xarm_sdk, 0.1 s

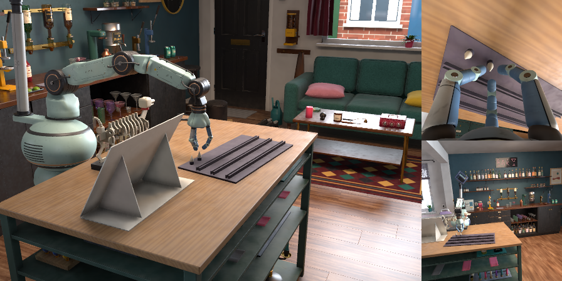R 29 -697 71, 0 1 -100, 99 -13 -1, 25, tips 0 -21 147, 18 10 147, -18 10 147. Base. Camera -1505 -1522 683, 85 42 -32, 45 -89 0
arm.set_servo_cartesian([29.0, -696.6, 71.0, -179.7, -0.4, 82.7])
arm.set_gripper_position(151)
arm.move_thumb(0.0, -20.6, 146.9)
arm.move_index(17.9, 10.3, 146.8)
arm.move_middle(-17.9, 10.4, 146.7)
base.move(0.0, 0.0, 0.0)

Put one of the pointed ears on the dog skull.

arm.set_servo_cartesian([28.6, -700.2, 59.0, -179.8, 0.0, 82.7])
arm.set_gripper_position(152)
arm.move_thumb(0.0, -20.8, 146.9)
arm.move_index(18.2, 10.5, 147.0)
arm.move_middle(-18.3, 10.5, 146.8)
base.move(-0.2, 0.0, 0.0)
